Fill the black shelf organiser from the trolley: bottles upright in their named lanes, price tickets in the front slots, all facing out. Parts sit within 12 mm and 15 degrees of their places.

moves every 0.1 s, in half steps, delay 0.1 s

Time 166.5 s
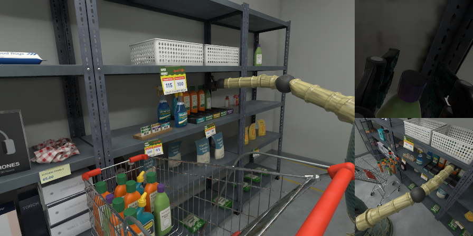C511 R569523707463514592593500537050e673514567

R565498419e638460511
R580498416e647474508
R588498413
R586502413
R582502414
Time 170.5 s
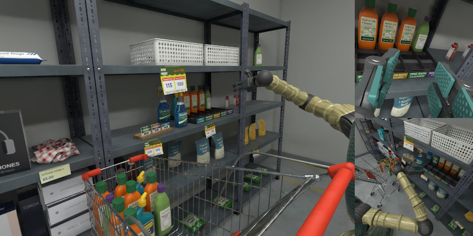C511 R595518575466524591594500535050e710548580

B500500564
B500500556
B500500548
R504498500 B500500537
B500500524
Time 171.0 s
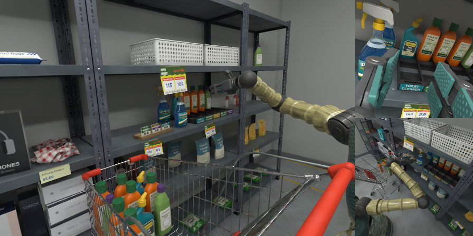C511 R556518547446524581583500555050e666548579

R504498502 B500500512
R504500504
hold
hold
hold
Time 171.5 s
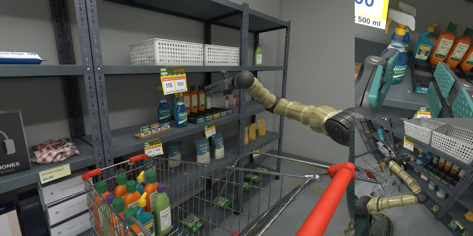C511 R549518541442524578580500559050e658549577

R492502485
R483506466
R466512437
R452518414
R444520401498500498500
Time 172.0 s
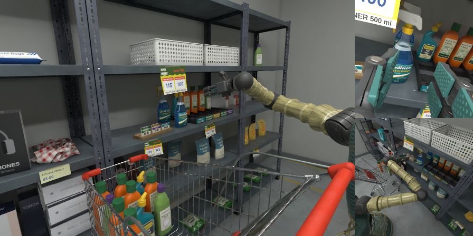C511 R545520534442524578580500559050e653540576

R442522395
R441522393
R440522395498500498503e395414434
R439522393e393428428
R439524393e394438420
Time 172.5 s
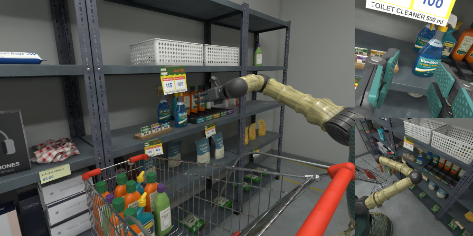C511 R531526509443525578581500559050e627511562

R440524395e397448415
R442524395e403454411
R442522395498498498500
R440522395
R440524395
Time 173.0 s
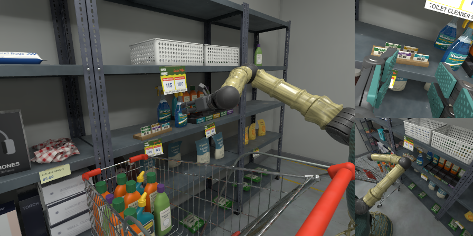C511 R514533479443526578581500559053e598496537

R442524395498498500500
R442522397
R442520401498498500503e441476391
R442522401498498498503e447478389
R444520397
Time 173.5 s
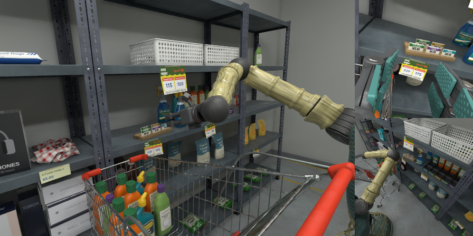C511 R495540448443528578581500559053e577491508

R442522397e456486380
R442522401e463490383
R444520401498500500500e460512393
R442522401e460526397
R440528401e473512382
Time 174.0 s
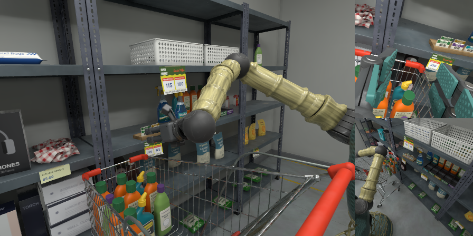C511 R480547419444529578581500558056e564490475

R444534401500496500500e480512379
R453546406e488512379
R458568420498498500500e499504367
R470588441e497518390
R486604463e484546437
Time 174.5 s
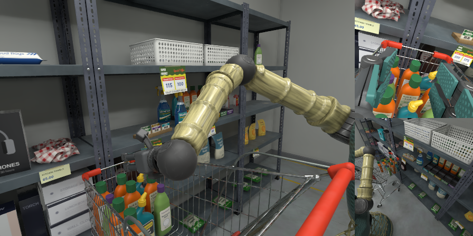C511 R466558395444530577581500559056e559494440

R498616482e475564468
R503620492e474566478
R507612489e478564482
R507598491e480560484
R506576495e487548487
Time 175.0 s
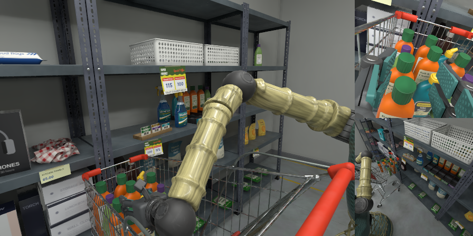C511 R464588387444531577581500559056e553511428

R502552498e493530491
R502526500e496516498
R502508502
hold
hold
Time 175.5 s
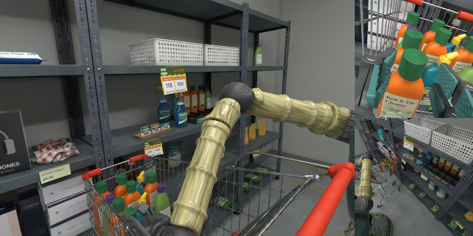C511 R465604386444530577581500559056e551519425

hold
hold
hold
R498502500
hold
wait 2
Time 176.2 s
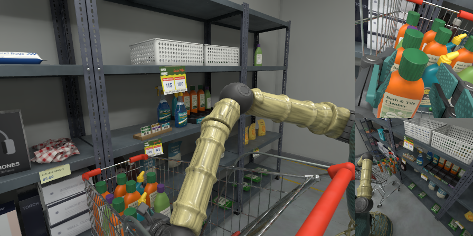C511 R465604386444531577581500559056e551519425

R493502509504500502500
R484508520509500505500
R477512530511500509500
R471512535513500511500
R473510535513498509500e496518500
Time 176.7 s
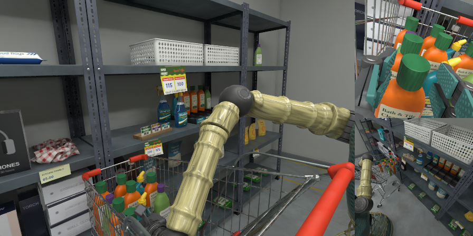C511 R460606391443523579581500559056e550521424

R477506532509498507500e495514507
R481502528507500505500e497510506
R486502521504500504500e498506504
R493502509e498504502
Re500500502
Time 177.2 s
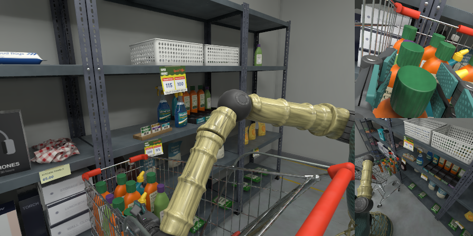C511 R455607398441514580580500559056e549525425

hold
R500500502500500500460
R500498502500500500460
R500498502500500500460
R500500500500500500490
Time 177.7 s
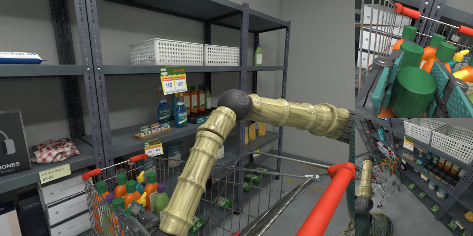C511 R455607399441514579580500560039e549525425

R502500498500500500490
R502500498500500500490
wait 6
R500500500
hold
hold
R500484500
R500464500
R500432500e509456513
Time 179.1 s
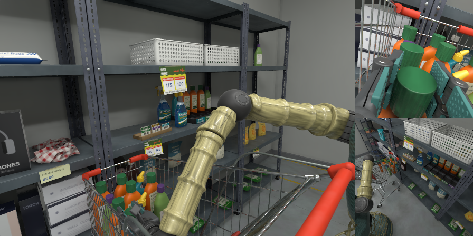C511 R455607399441514579580500560039e549524425

R502406500e512444517
R500386502e518430518
R500374502e526420516
R502368500e530420515
R502370498e529428513
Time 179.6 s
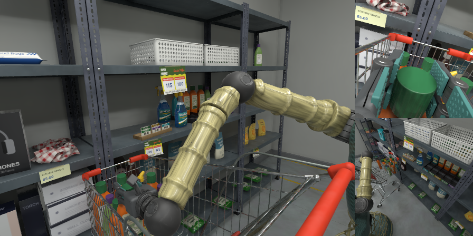C511 R455581399441514579580500560039e554507430

R500370498e529434513
R500370500e531436511
R502370500e533438511
R502370500e535440509
R502370502e535442509
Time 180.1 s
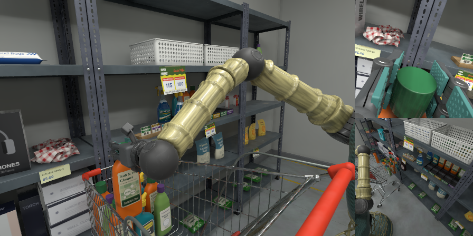C511 R455546399441514579580500560039e563488434

R507372507500496500500e538440518
R525384526500484500500e552424559
R545402550500472500500e568410602
R563436572500462500500e580412639
R572468581500456500500e584430663
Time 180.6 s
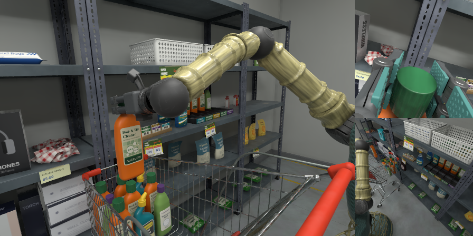C511 R460514404432514572573500568039e576468447

R574488581500456498500e585452669
R572494577500456498500e586474666
R571496573498458498500e586492664
R569498570498460498500e584510661
R563498568500462498500
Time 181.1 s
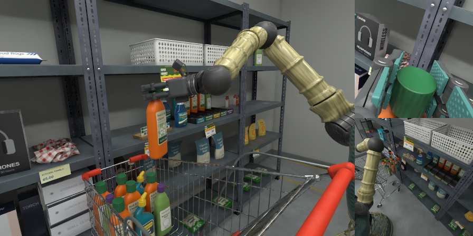C511 R480509425409514538539500592039e600457492

R549498553500470500500
R536498535500480500500
R517500512500490500500
R504500502500496500500
R500500498
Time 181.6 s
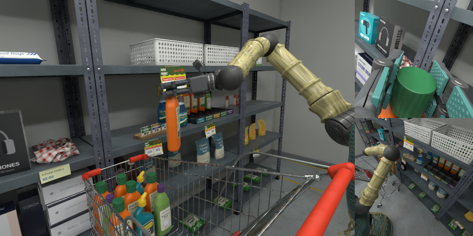C511 R491508438402514515515500599039e616463520

hold
hold
hold
hold
B500500497
B500500488
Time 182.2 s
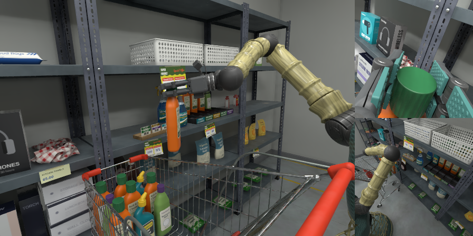C511 R491509438402514515515500599039e616463520

B500500476
R504496504 B500500465
B500500456
B500500448
R502496500 B500500440
